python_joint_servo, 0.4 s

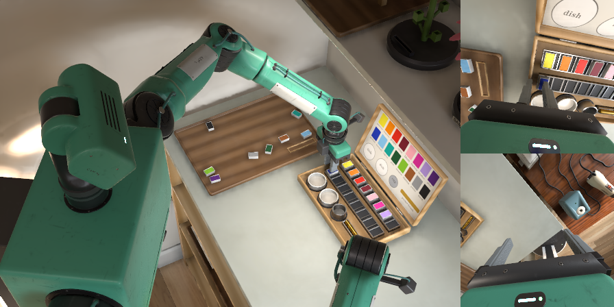R joints 62 9 -72 92 -118 103 -105, 541 51 237, 0 0 -100, 0 -100 0, 110. L joints 43 71 -74 78 80 -58 40, 496 598 42, 0 0 -100, 53 -85 0, 22. Torso joints 843. Camera 400 -592 1509, -11 63 -77, 99 12 -4
right.servo_j([1.090, 0.165, -1.252, 1.606, -2.051, 1.794, -1.833])
right.gripper.move(0.110)
left.servo_j([0.747, 1.233, -1.291, 1.366, 1.405, -1.021, 0.699])
left.gripper.move(0.022)
torso.move(0.843)

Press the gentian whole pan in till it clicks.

right.servo_j([1.093, 0.152, -1.255, 1.579, -2.051, 1.790, -1.844])
left.servo_j([0.715, 1.173, -1.291, 1.264, 1.421, -0.979, 0.644])
